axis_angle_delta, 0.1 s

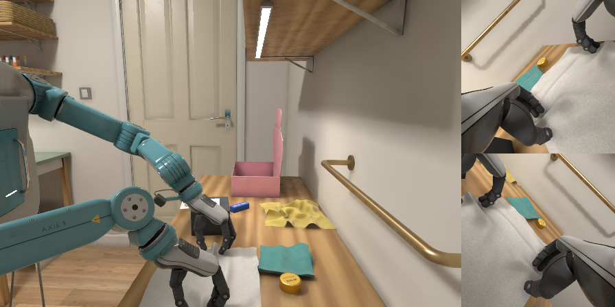R 622 -112 15, 2 0 -100, 99 14 2, 31, tips 15 21 124, 21 67 126, 4 67 125. L 626 90 15, 2 0 -100, -99 15 -2, 32, tips 15 -20 124, 21 -67 126, 4 -67 125. Base. Camera 704 -545 378, -6 98 -19, 100 6 0

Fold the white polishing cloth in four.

right position: 0.0 0.0 -0.2; rotation: -0.23 -0.97 -0.07 0.2; gripper: 2.1; thumb: 0.0 0.5 0.0; index: 0.0 -0.6 0.0; middle: 0.0 -0.5 0.0
left position: 0.0 0.0 -0.2; rotation: 0.08 -0.74 0.67 0.1; gripper: 2.3; thumb: 0.0 -0.5 0.0; index: 0.0 0.6 0.0; middle: 0.0 0.5 0.0
